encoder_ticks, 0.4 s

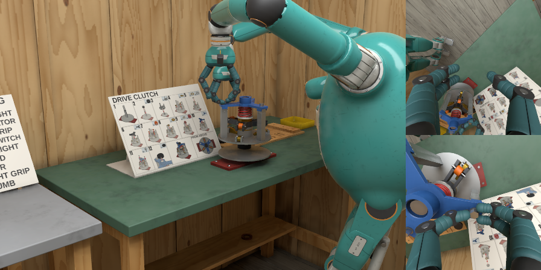R joints 114 38 -98 79 113 -77 9, 506 -46 225, 0 -1 -100, 64 77 -1, 9, tips 0 -13 129, 12 12 131, -12 12 131. L joints 128 78 -105 111 -63 81 71, 408 239 317, 1 0 -100, 95 33 1, 50, tips 0 34 145, 12 -33 147, -12 -33 146. Torso joints 481. Base. Camera -166 1655 604, 39 -88 -26, -91 -41 -1
3344,2479,937,2952,3336,1177,2152,9,0,-13,129,12,12,131,-12,12,131,3501,2932,852,3315,1336,2971,2855,50,0,34,145,12,-33,147,-12,-33,146,481,0,0,2048

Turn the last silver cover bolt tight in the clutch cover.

3389,2472,872,2956,3392,1215,2743,0,0,-6,125,12,6,127,-12,6,127,3504,2935,853,3318,1336,2972,2857,50,0,34,145,12,-33,147,-12,-33,146,480,0,0,2048
